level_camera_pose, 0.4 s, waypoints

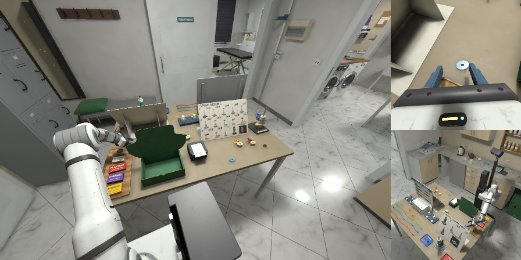R -448 665 679, 46 74 49, 70 4 -71, 61. Base. Head -112 39. Camera 744, 0 63 78, 100 0 0
R388666420546574549570504429061 B500500500 E500500

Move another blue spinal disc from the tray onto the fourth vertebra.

R392670417552574542564499423061
